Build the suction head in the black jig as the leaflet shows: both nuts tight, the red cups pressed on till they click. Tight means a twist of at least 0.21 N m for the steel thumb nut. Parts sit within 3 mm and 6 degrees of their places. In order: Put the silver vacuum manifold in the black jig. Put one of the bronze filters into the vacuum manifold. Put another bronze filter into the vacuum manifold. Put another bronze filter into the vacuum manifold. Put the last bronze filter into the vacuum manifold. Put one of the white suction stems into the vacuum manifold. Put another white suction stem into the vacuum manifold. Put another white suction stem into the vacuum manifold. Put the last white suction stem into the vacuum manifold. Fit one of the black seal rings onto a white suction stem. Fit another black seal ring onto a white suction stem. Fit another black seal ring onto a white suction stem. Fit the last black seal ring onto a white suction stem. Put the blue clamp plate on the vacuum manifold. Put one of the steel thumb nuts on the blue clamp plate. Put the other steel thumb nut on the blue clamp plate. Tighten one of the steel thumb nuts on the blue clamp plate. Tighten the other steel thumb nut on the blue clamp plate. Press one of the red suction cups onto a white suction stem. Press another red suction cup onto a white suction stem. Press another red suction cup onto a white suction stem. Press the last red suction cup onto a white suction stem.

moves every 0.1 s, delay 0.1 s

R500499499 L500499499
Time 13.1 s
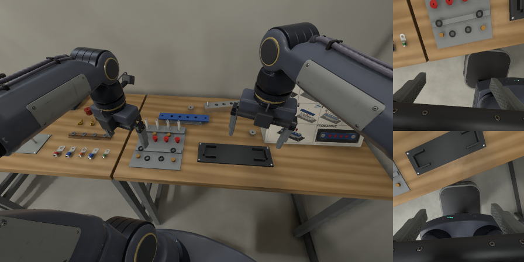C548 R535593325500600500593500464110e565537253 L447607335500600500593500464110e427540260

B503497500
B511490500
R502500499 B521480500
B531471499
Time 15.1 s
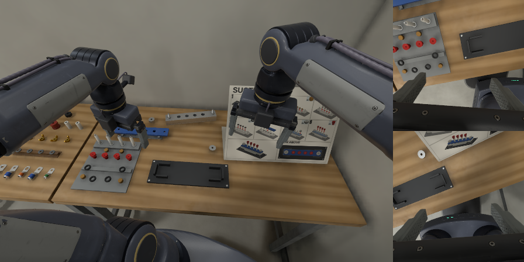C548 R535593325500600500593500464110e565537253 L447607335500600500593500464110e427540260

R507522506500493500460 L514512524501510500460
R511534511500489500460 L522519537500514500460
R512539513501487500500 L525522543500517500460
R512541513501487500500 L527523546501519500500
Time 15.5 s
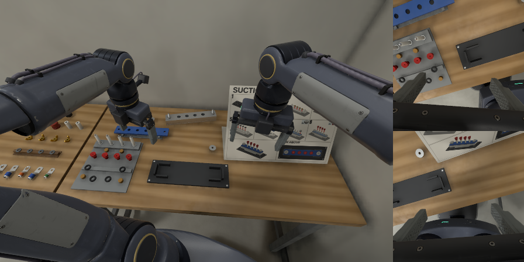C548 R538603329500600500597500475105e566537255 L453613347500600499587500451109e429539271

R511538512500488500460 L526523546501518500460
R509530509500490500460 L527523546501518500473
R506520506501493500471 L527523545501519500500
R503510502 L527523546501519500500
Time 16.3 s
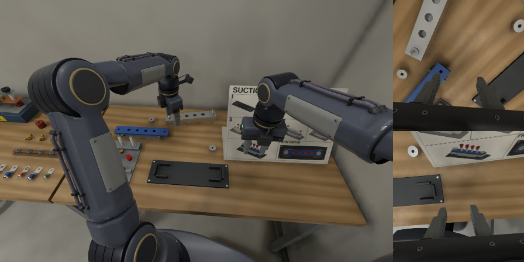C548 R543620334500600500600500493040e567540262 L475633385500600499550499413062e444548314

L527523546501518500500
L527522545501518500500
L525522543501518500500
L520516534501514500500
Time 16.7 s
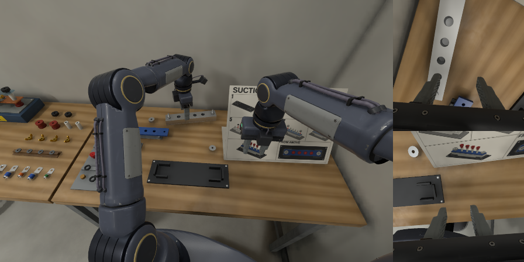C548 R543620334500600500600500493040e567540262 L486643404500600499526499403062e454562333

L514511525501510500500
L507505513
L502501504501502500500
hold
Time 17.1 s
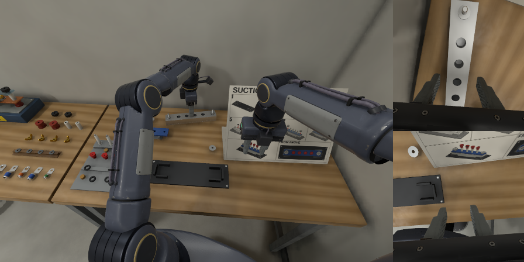C548 R543620334500600500600500493040e566540262 L491647413500600499514500401062e461574341

hold
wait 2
R501499498
L501498499
hold
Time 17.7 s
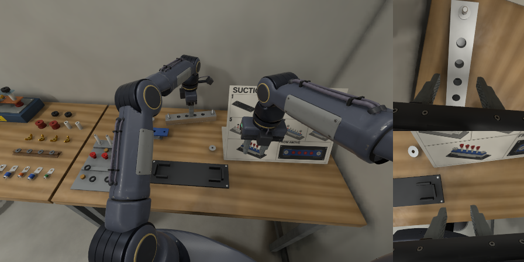C548 R543620334500600500600500493040e567540262 L491647413500600500514500401062e461574341

hold
hold
L500508498
L500518498500500499500
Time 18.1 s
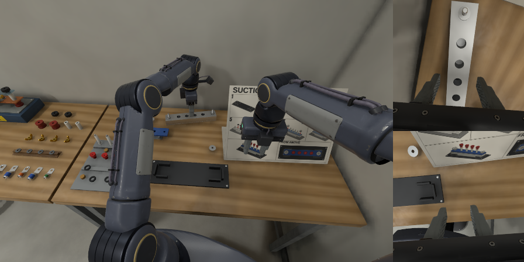C548 R543620333500600500600500493040e567540262 L491647413500600500514500401062e461574341

L499524499
L500522499
L500519499
L500515499
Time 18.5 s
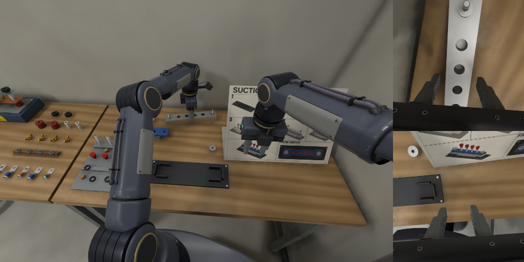C548 R543620333500600500600500493040e567540262 L491655413501600500513500401062e461577343

L500508499
hold
L500499499
L500499499500500500468
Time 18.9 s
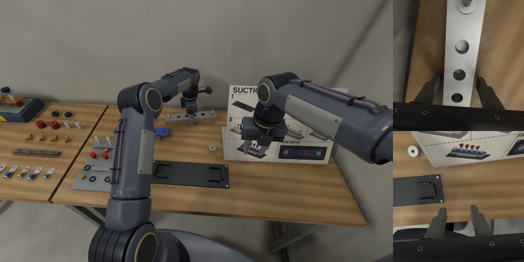C548 R543620333500600500600500493040e567540262 L491659413500600500514500401062e461578344

hold
hold
hold
hold
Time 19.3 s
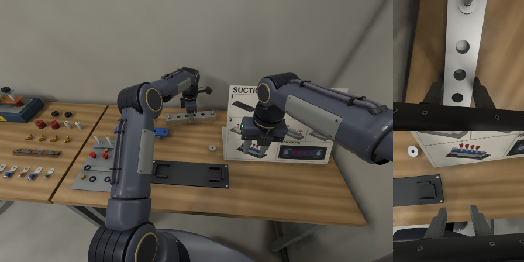C548 R543620333500600500600500493040e567540262 L491660413501600500514500401044e461578344

hold
L500497498
L500487497
L500475494
L501466482501502500500
L500465466501503500500
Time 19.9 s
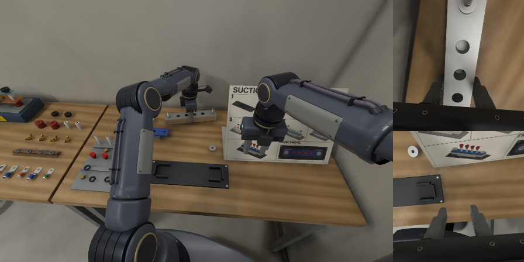C548 R543620333500600500600500493040e567540261 L491656412500600499514499401044e460576342

L500471454500504500500
L500476448500504500500
L501482445500504500500
L500483445500504500500
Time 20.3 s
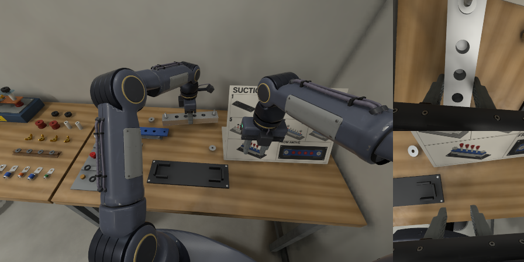C548 R543619333500600500600500493040e567540261 L491646396500600500508500400044e454560331

L500486444499504500500
L500488445499504500500
L500490445500504500500
L501491444500505500500
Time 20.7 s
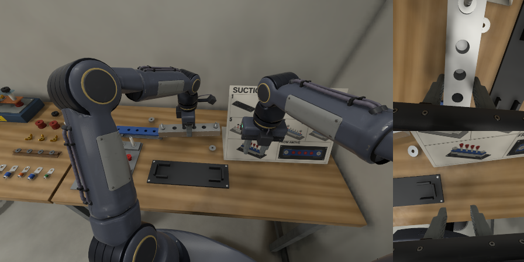C548 R543619333500600500600500493040e567540262 L490641373501600500503500400044e448549316

L500494443500504500500
L500497445500504500500
L500501448500504501500
L501506456499504501500
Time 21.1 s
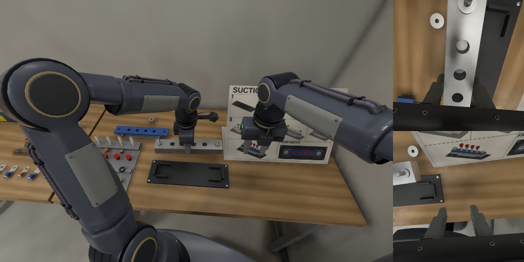C548 R543619334500600500600500493040e567540262 L490640351501600501497501400044e442542302

L501513471
L500519485
L500520495500501500500
L500517498
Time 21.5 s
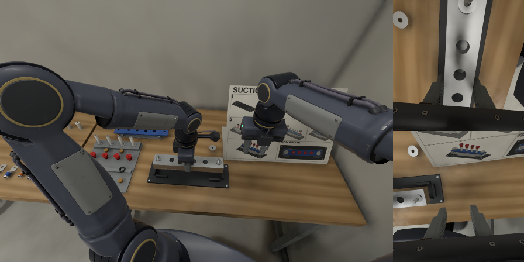C548 R543619334500600500600500493040e567540262 L490646338500600500493500400044e441541299

L500509499
L500501499
hold
hold
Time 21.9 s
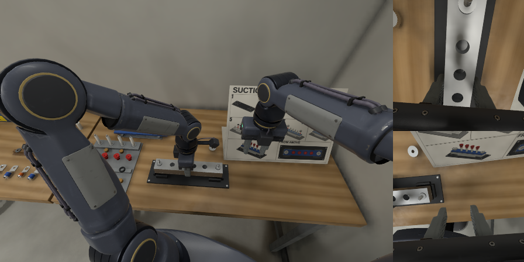C548 R543620334500600500600500493040e567540262 L490652338500600500493500400044e443542302

hold
L500499499
L500501499
L500503499
L500503499
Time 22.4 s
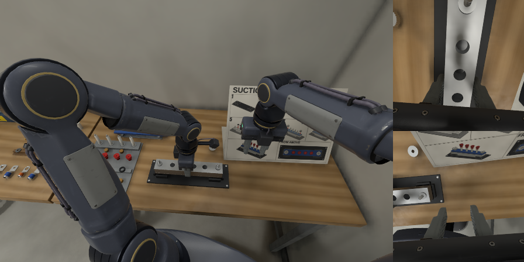C548 R543620334500600500600500493040e567540262 L490653338500600500493500400044e443542302

L500503499
L500503499
L500503498
L500503498
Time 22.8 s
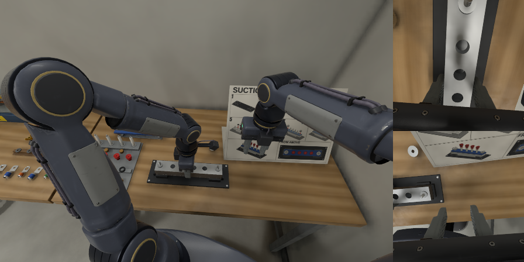C548 R543620334500600500600500493040e567540262 L490655338500600500493500400044e444542304

L500503499
L500502499
L500500499
hold
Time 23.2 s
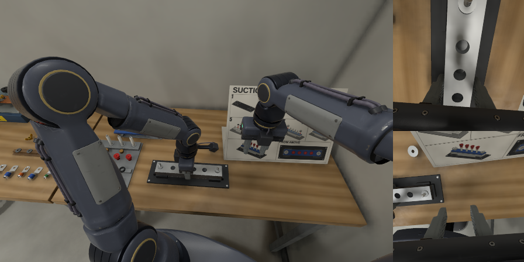C548 R543620334500600500600500493040e567540262 L490658338500600500493500400044e445543306

hold
L500497499
hold
hold
hold
L500499499500500500514
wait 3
R504500498 L500496499
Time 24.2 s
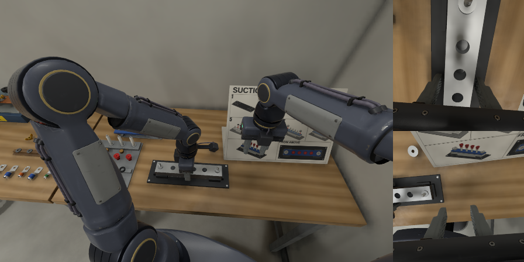C548 R543620334500600500600500493040e567540262 L490657338500600500493500400058e445543306

R514502496 L500484499
R527505492 L500474499500499500500
R539508489 L498470498501496500500
R545509487 L495474498500493500500
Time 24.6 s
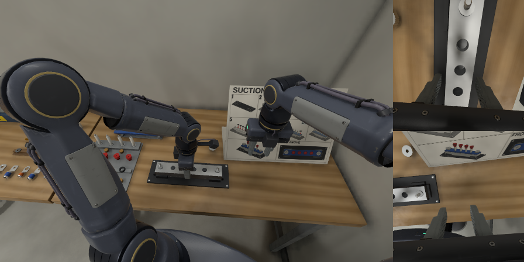C548 R548621332500600500600500493040e569539260 L490652338500600500493500400058e443542302

R548510487 L488481497500489500500
R549511486 L481487497500485500468
R546510487 L475491495500482500500
R541508488 L472493495500482500500
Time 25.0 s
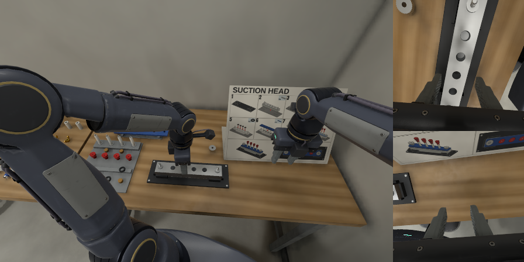C548 R567625328500600500600500493040e575539255 L486644337501600500508500400058e438540294

R532506491 L471495495500481500500
R522504494 L471497495500481500500
R511502496 L470498496500481500500
R503500498 L471499495499481500500
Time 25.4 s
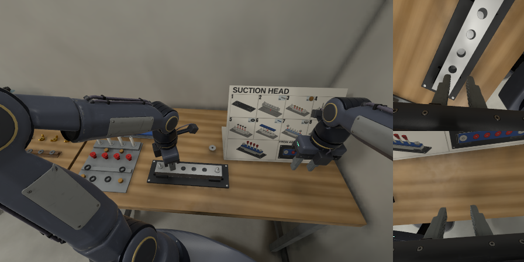C548 R581628324500600500600500493040e579540252 L474642335501600501534500406026e433539284

L471499495499481501500
L471500495500481501500
L471501495500482500500
L471502495500481500500
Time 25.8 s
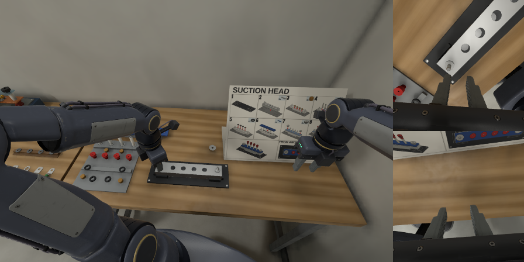C548 R582628324500600500600500493040e579540252 L462641334500600500558500419026e431539277

L471502496500481500500
L471503496500481501500
L471504495500481501500
L472504495500482500500
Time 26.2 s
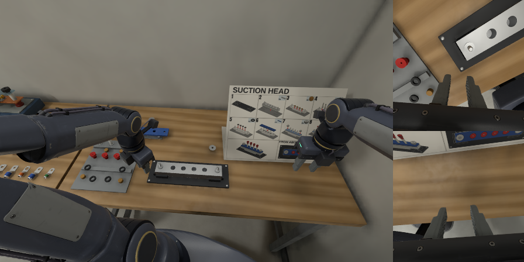C548 R582628324500600500600500493040e579540252 L452642332501600500576499435026e430539272

L471505494500481500500
L471506495500481500500
L473508495500481501500
L473509496500481501500
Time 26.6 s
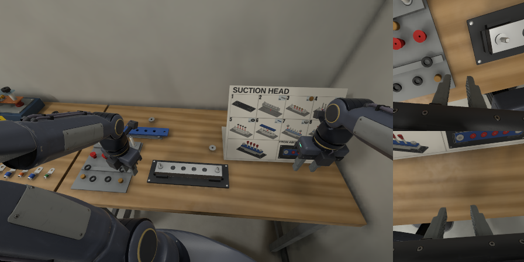C548 R582628324500600500600500493040e579540252 L439645331501600500592499461026e431538269

L476511496500483500500
L480512496500484500500
L487512497500487500500
L493510498500492501500
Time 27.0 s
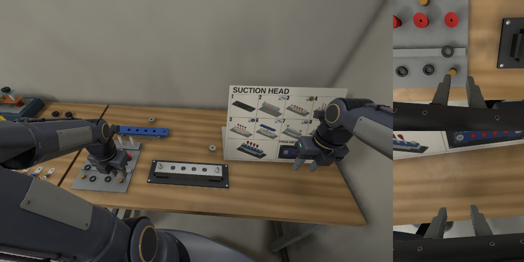C548 R582628324500600500600500493040e579540252 L429650329501600500599499485026e432538272

L497505499501496501500
hold
hold
hold
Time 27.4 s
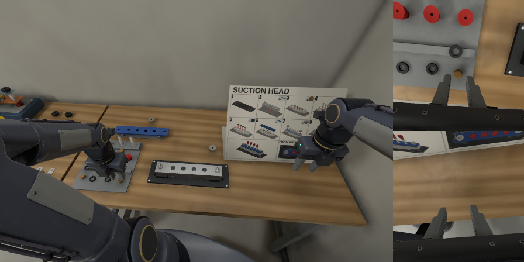C548 R582628324500600500600500493040e579540252 L427653329500600500600500493026e432538274

L500508499
L500515499
L500517499499500500500
L500513499
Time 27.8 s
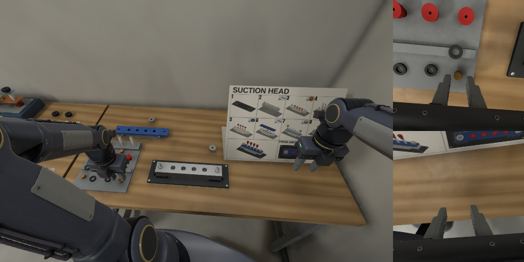C548 R582628324500600500600500493040e579540252 L427656329500600500600500493026e432538277

L500507499
L500502499
hold
L500500499500500500474
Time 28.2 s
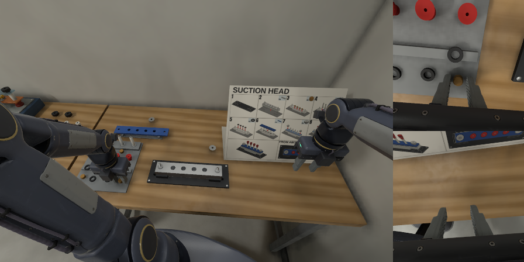C548 R582628324500600500600500493040e579540252 L427659329500600500600500493026e432539281

hold
hold
hold
L500497499
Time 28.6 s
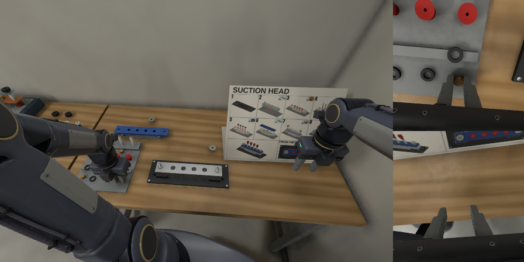C548 R582628324500600500600500493040e579540252 L427660329500600500600500493016e432539282

L502486499
L506475500
R500499499501499500500 L520470502
L535473503
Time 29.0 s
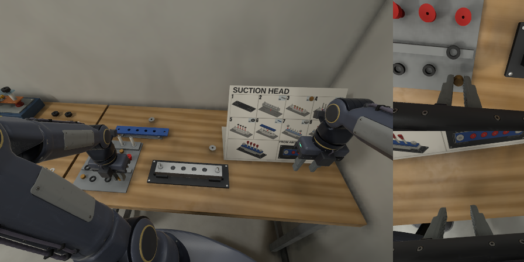C548 R582628324500600500600500493040e579540252 L428653329500600500600500493015e432538276

L547477503
L552481504500500499500
L555484504
L556486504
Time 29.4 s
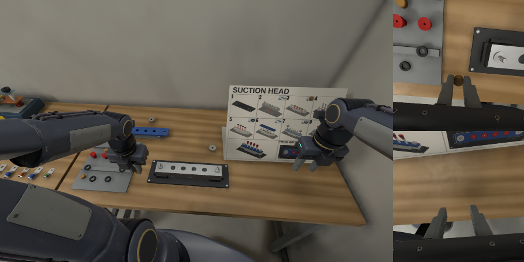C548 R582628324500600500600500494040e579540251 L448644331500600500600500493015e431538271

L556489504
L556490505
L557492505
L558493505
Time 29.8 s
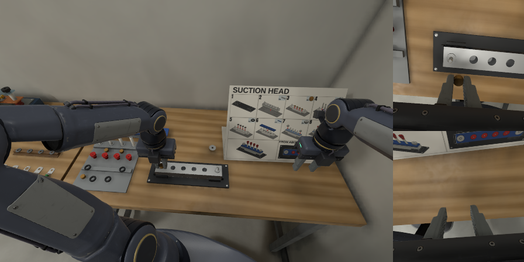C548 R582628324500600500600500494040e579540251 L471639333500600500600500493015e431539278

L557496505
L556498505
L553503504
L547507503
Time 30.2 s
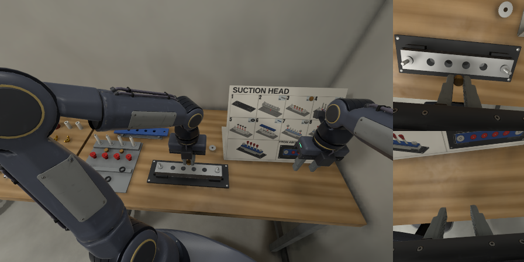C548 R582628324500600501600500493040e579540251 L494638336500600500600500493015e438540294

L532515502
L515521501
L504523500
L501520499
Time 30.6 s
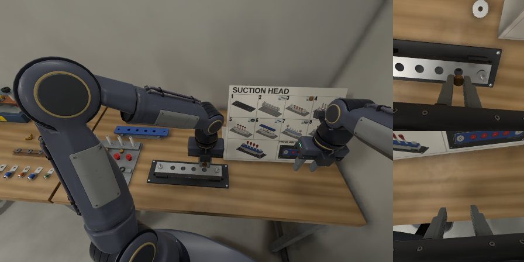C548 R582628324500600501600500493040e579540251 L505645336500600500600500493015e448542305

L500512499
hold
hold
hold
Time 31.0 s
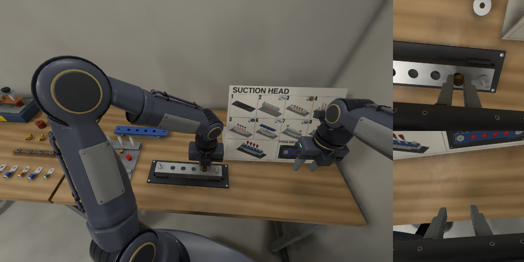C548 R582628324500600500600500494040e579540251 L506650336500600500600500493015e450543308

hold
hold
L499500500
hold
hold
L499499499
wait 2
L499502498
L499505498
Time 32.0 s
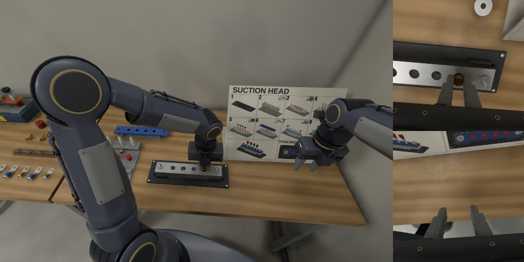C548 R582628324500600500600500494040e579540251 L505650337500600500600500493015e450543308

L500506498
L500505499
L500503499
hold
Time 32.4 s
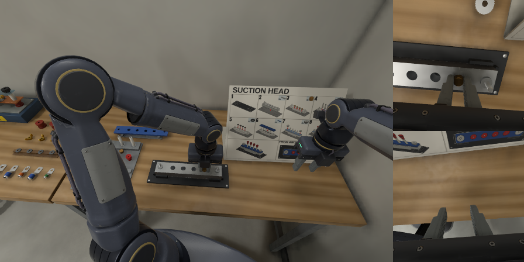C548 R582628324500600500600500494040e579540251 L505652336500600500600500493015e451544309

hold
L499501499500500500515
L499501499500500500508
hold
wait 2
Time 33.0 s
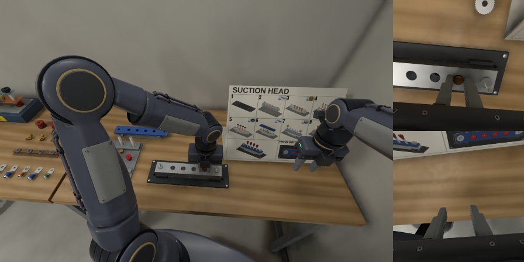C548 R582628324500600501600500494040e579540251 L505652336500600500600500493026e451544309

hold
L500500499
hold
L499494499
L498483499
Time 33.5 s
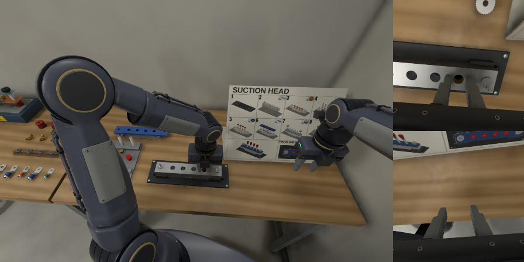C548 R582628324500600500600500494040e579540251 L505652336500600500600500493024e451544309

L490476502
L475477507
L460483511500500500503
L452489514
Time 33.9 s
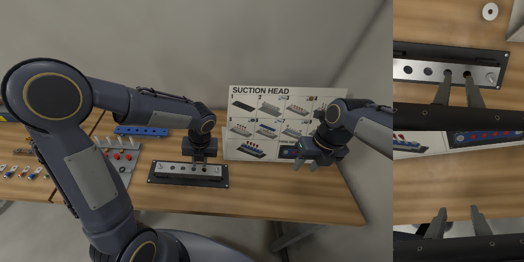C548 R582628324500600500600500494040e579540251 L498644338500600500600500493023e445542303

L449494515
L446497515
L445498515
L445499515
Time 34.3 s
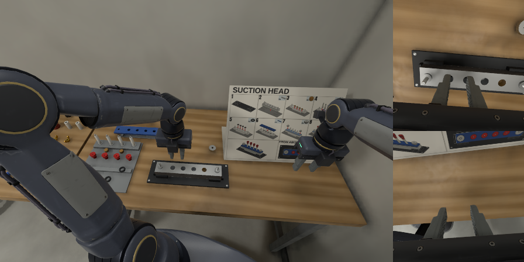C548 R582628324500600500600500494040e579540251 L477641345501600500600499493026e437540294

L447501515
L447503516
L446504516
L448504515
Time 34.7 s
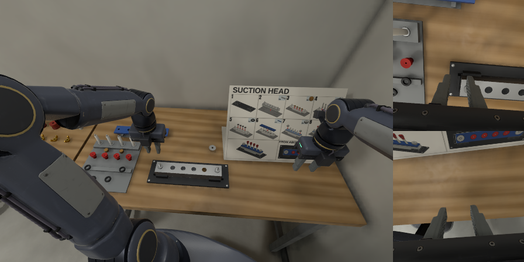C548 R582628324500600500600500494040e579540251 L455642351501600500600499493026e433540290

L446506515
L446508515
L449511514
L452513513
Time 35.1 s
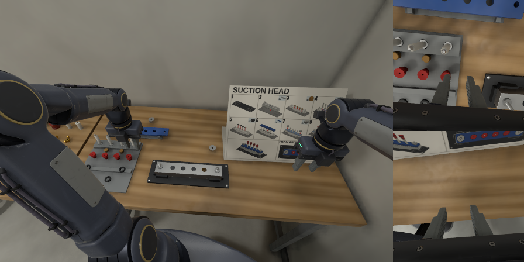C548 R582628324500600501600500494040e579540251 L433645358501600500600499493026e432541293

L459515511
L473515508
L485513504
hold
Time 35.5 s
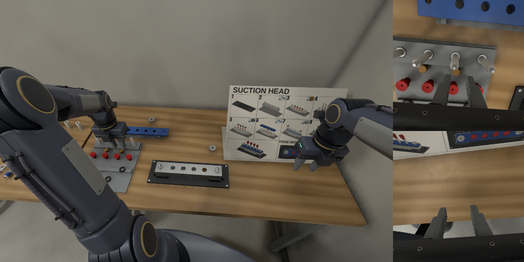C548 R582628324500600500600500494040e579540251 L419652362501600499600499493026e429545300

hold
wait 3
L501499499
hold
L501499499
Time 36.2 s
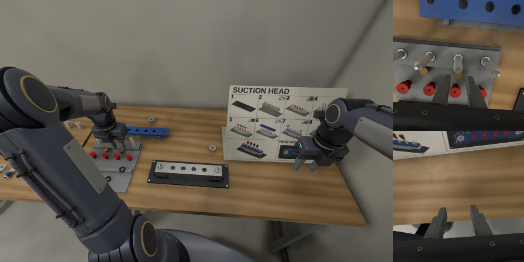C548 R582628324500600500600500494040e579540251 L418653362500600500600500493026e429546301

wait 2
L501507499
L501515499
L500518499
L499513498
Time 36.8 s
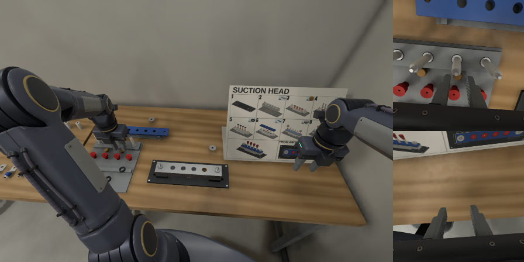C548 R582628324500600500600500494040e579540251 L418656362500600500600500493026e429547303

L500507498
hold
hold
L500499500500500500473
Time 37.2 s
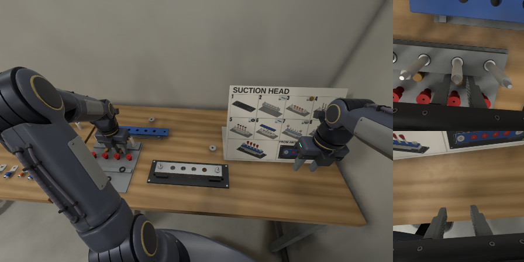C548 R582628324500600500600500494040e579540251 L418660362500600500600500493026e428548305

hold
hold
hold
hold
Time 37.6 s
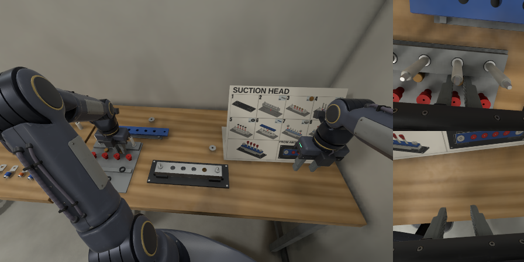C548 R582628324500600500600500494040e579540251 L418659362500600500600500493016e428548305

hold
L501497499
L502487498
L506475497
L520469492
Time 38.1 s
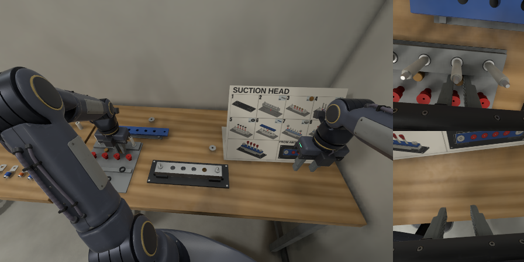C548 R582628324500600500600500494040e579540251 L419658362500600500600500493015e429547304

L535472487
L546477484
L552481483
L554484481
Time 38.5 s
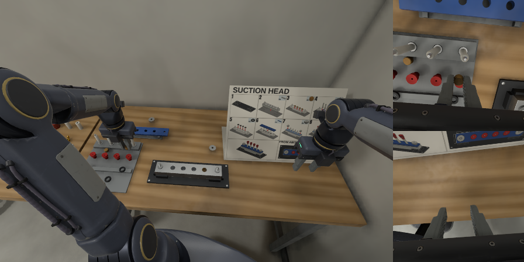C548 R582628324500600500600500494040e579540251 L431647358500600500600500493015e431542295

L553486481
L553488481
L553490482
L555492481
